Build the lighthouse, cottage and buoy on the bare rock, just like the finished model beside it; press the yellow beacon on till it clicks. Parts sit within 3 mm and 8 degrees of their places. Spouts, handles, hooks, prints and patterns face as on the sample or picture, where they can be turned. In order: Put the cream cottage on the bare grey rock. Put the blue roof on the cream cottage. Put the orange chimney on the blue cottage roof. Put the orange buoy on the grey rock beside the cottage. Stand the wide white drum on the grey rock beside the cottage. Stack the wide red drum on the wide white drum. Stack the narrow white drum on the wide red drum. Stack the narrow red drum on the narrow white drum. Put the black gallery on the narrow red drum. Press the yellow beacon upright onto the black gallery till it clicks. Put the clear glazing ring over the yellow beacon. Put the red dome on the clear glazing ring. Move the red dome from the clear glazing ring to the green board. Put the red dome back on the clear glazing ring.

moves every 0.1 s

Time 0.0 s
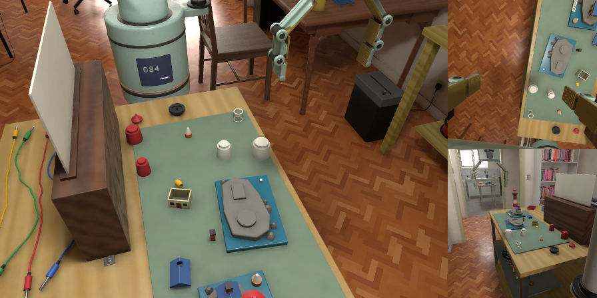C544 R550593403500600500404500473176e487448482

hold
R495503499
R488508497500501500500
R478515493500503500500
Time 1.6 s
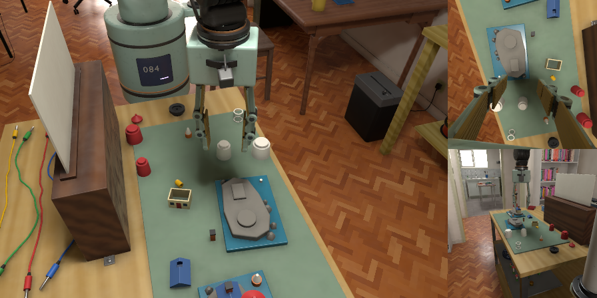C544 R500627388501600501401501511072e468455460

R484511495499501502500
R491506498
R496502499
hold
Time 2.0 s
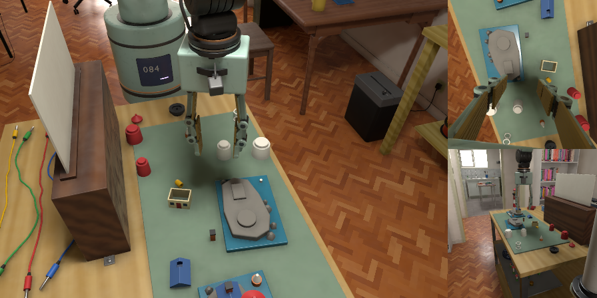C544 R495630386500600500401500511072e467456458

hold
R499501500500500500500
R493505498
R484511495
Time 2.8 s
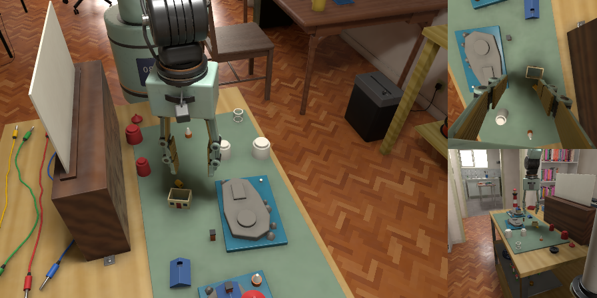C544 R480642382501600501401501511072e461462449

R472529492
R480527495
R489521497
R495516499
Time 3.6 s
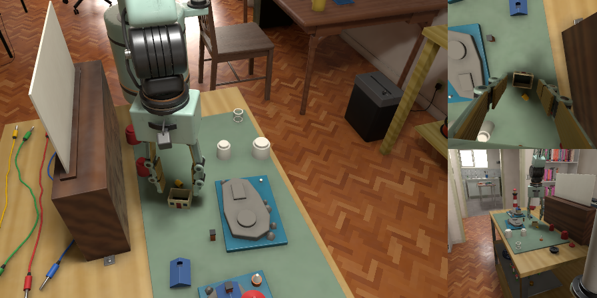C544 R472654379500600500401500511072e457469440

R500506500
R500513500
R500517500
R500516500
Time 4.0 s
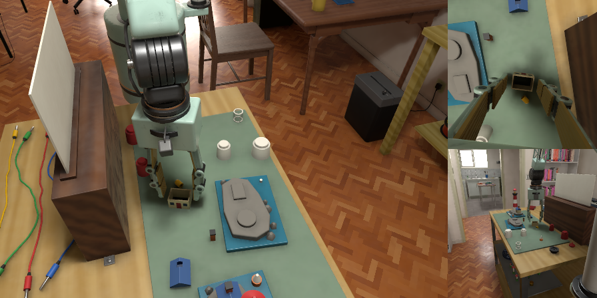C544 R472659379500600500401500511072e458472438

R500514500
R500511500
R500505500
hold
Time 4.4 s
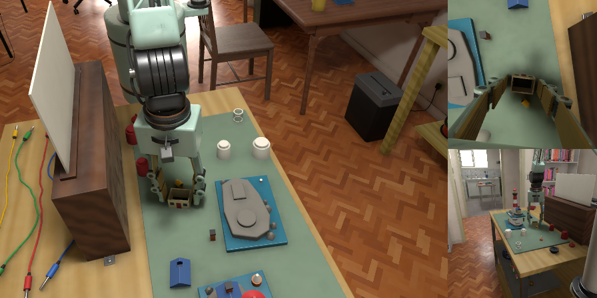C544 R472663380500600500401500511072e458475435

hold
R500500500500500500477
hold
hold
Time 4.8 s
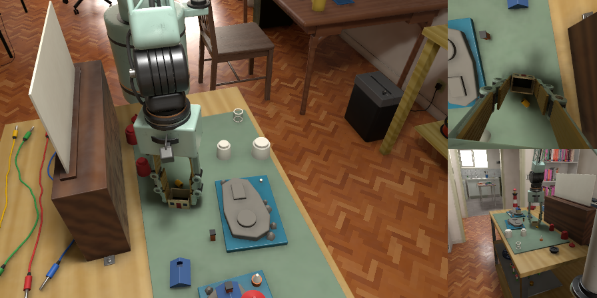C544 R472663380500600500401500511052e458475435

hold
R500500500500500500496
hold
hold
R501490500500499500500
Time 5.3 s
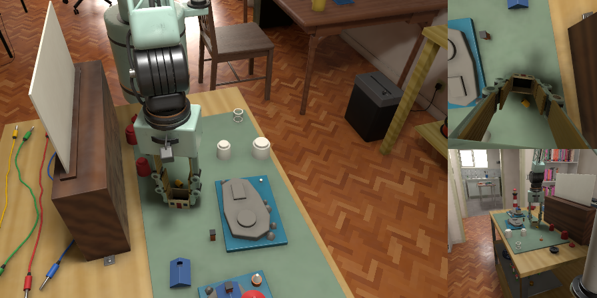C544 R472663380500600500401500511051e458475435

R503481500500496500500
R506478501500490500500
R509484500500485500500
R511489500501482500500
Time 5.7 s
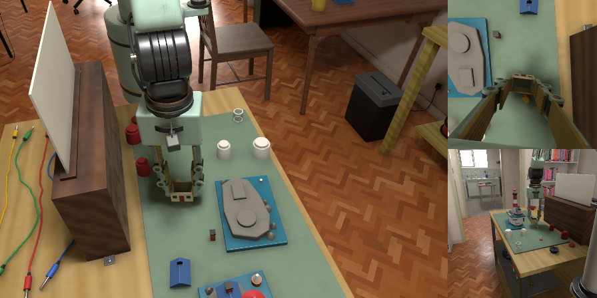C544 R475656380500600500400500498051e459470440

R511491500501481500500
R511493500500481500500
R512493501500481500500
R513494501500481500500
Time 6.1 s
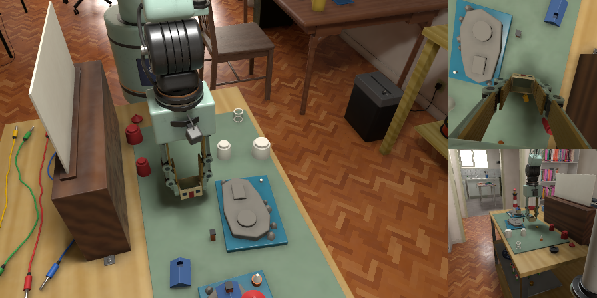C544 R479652380500600500405500470051e461469442

R513495501500481500500
R512495501500481499500
R512495500500481499500
R513496500500481499500
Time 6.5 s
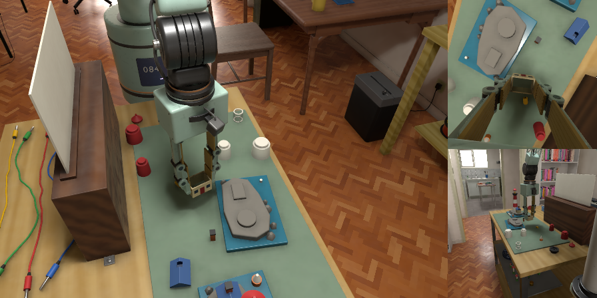C544 R485650380500600500417500445051e464468444

R514496500500481500500
R513496500500481500500
R513496500500481500500
R513496501500481499500
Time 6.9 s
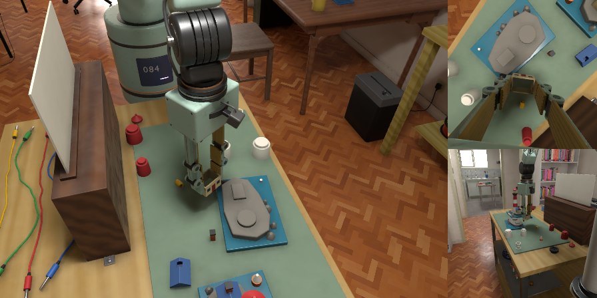C544 R490648380500600500436500423051e468468445

R513496501500481499500
R513497501500481500500
R514498500500481500500
R514498500500481500500
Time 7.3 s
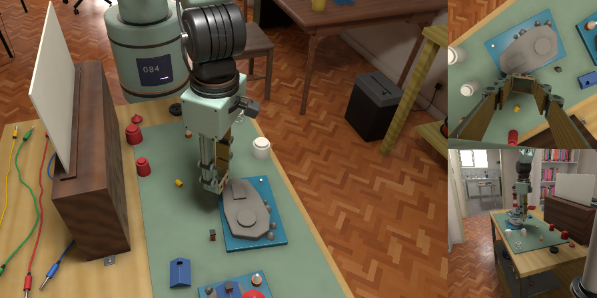C544 R496647381500600500460500408051e471468446

R513498500500481499500
R513499501500481499500
R513499501500481500500
R514500501500482500500
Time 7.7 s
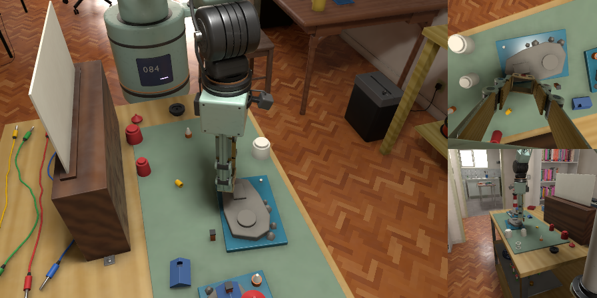C544 R501646381500600500487500401051e474468447

R514502501500482500500
R513505500500484499500
R512508500500488499500
R508512500500493499500
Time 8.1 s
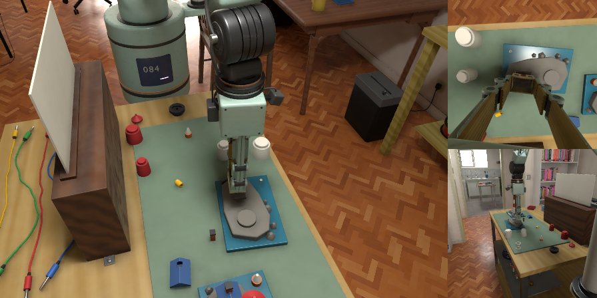C544 R506647381500600500508500400051e477470447

R504514500500496500500
R501509500
hold
hold
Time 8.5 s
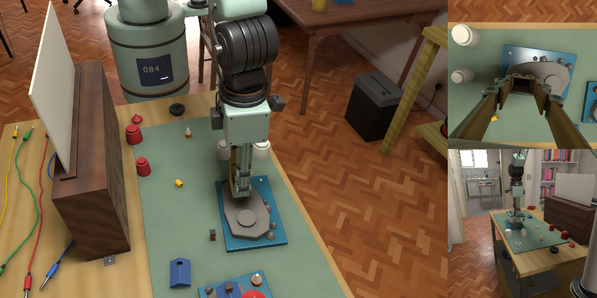C544 R508652381500600501514501401051e479473445

hold
R500501500
R500503500
R499505500499499500500
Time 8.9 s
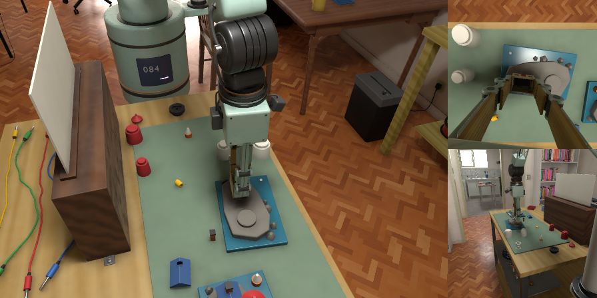C544 R508652381500600500514500401051e479473445

R499505500
R500505500
R500505500
R500505500
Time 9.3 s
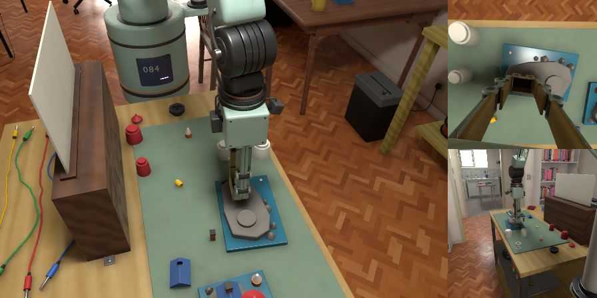C544 R508654381500600499514499401051e479474444

hold
R500501500
hold
hold
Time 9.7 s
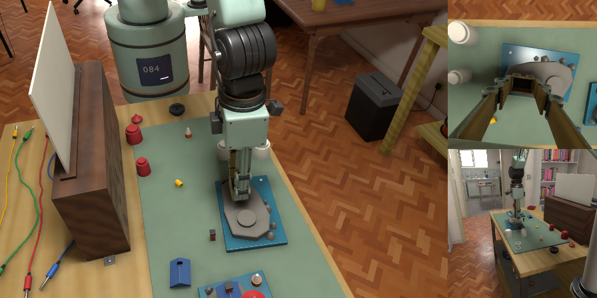C544 R508655381500600500515500401051e480474443

R500501500500500500512
hold
hold
R500500500
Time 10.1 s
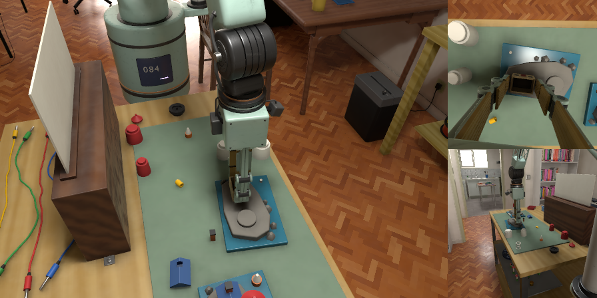C544 R508655381500600500514500401063e480474443

hold
hold
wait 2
R500490499
R498481496
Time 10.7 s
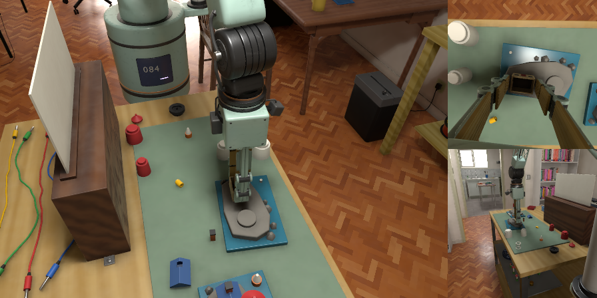C544 R508654381500600500514500401063e479474444

R490477485
R481482472501501500513
R475489462
R472495457500501500500
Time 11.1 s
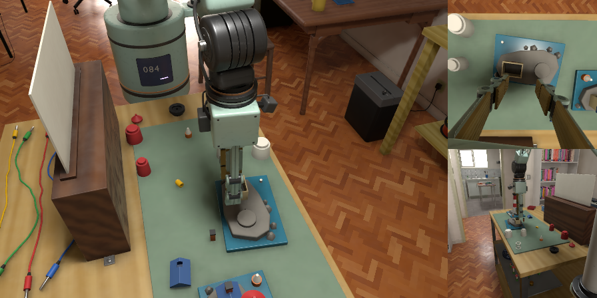C544 R503646373500600500514500401064e473472442

R471501455500502500500
R471503455
R471504455499501500500
R471505456498502501500
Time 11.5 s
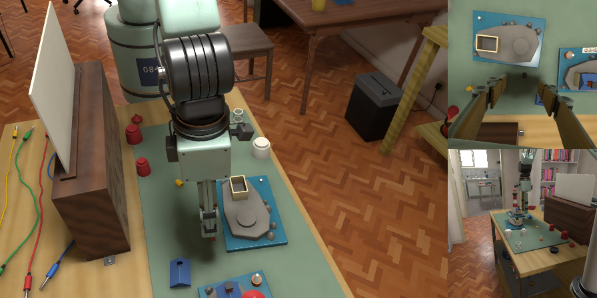C544 R489646352501600502512502401076e465480432

R472507458
R475510461
R479514468498501500500
R484517476
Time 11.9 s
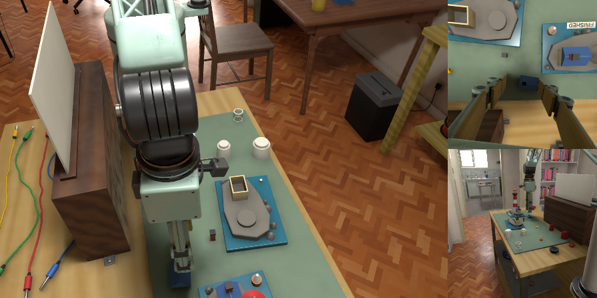C544 R479650336501600502510502401076e458490423

R491517486
R497514494
R500509499498500501500
hold
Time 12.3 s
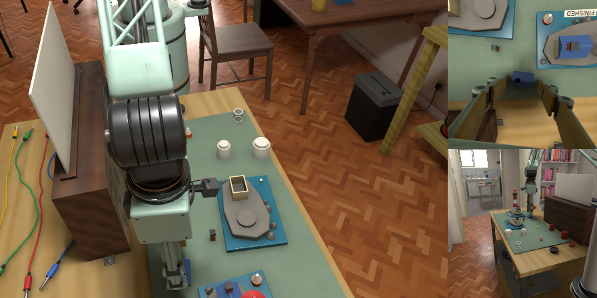C544 R476656332500600501509501400076e457495420

hold
hold
R500507500
R500514500
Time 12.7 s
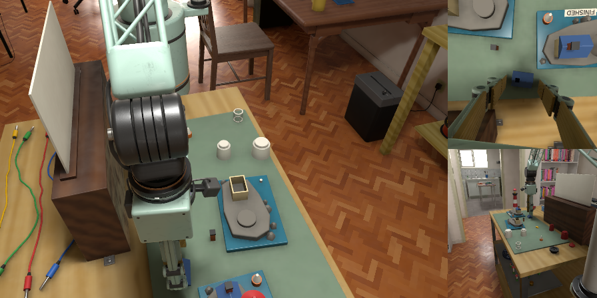C544 R476656332500600500510500400076e457495420

R500519499
R500519500
R500516500
R500512500
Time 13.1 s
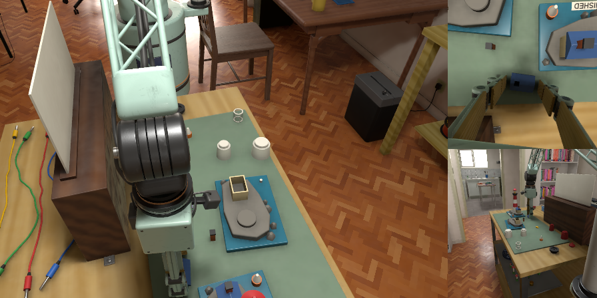C544 R476665332500600500509500400076e458500417

R500505500
hold
hold
R500500500500500500476
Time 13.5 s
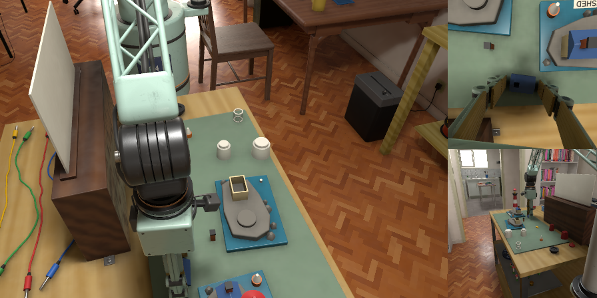C544 R476666332500600500509500400076e458501416

R500500500
hold
hold
hold
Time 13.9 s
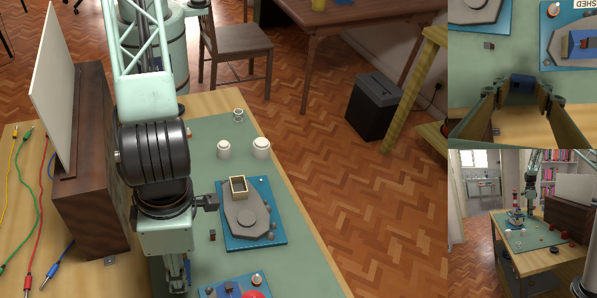C544 R476666332500600500509500400055e458501416

hold
R500500500500500500496
hold
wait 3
R501490501
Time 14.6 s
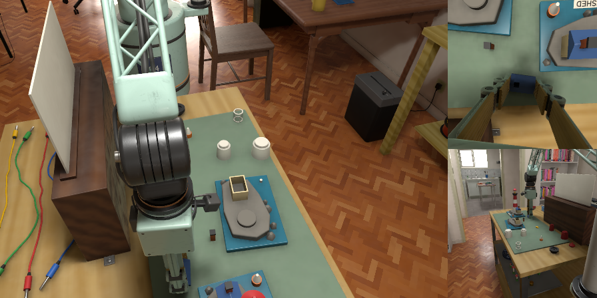C544 R476666332500600500509500400054e458501416

R503480504
R510472515
R517472526500499500500
R523475536
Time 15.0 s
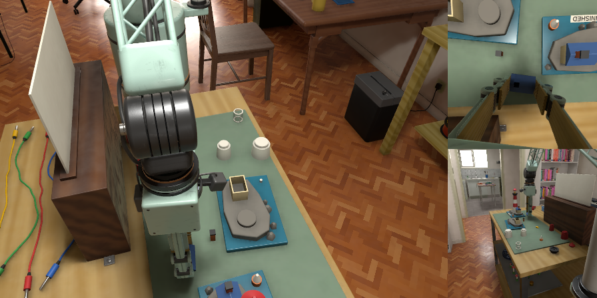C544 R480656338500600499510499400054e460491423

R526478541502498501500
R528483543
R529485544502499500500
R529486544502499500500
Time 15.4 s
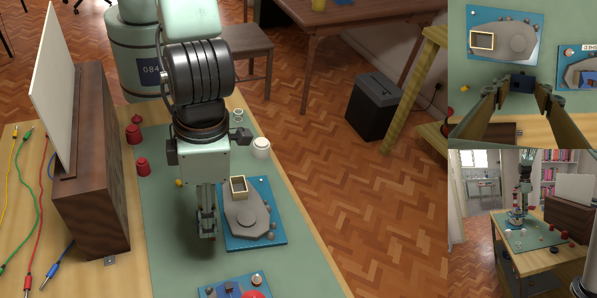C544 R490649353499600498511498401054e467478435

R529487545502498500500
R528489543
R526492541502499499500
R523500534503499499500
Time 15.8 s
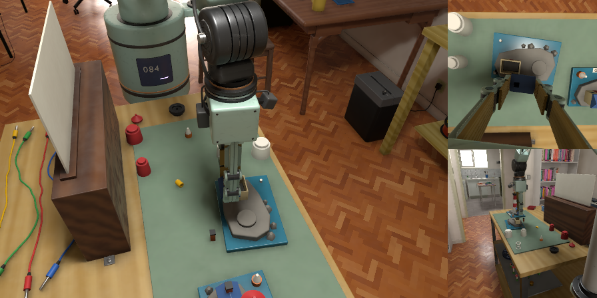C544 R503643373499600498514498401054e474469446

R517507527
R510513515
R504514506
R501510501
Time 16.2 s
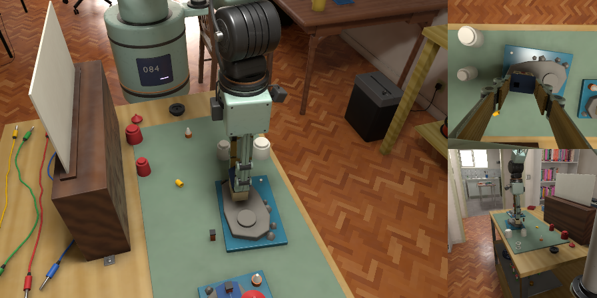C544 R508647381500600500514500401054e478470447

hold
hold
hold
R500500500499499500500
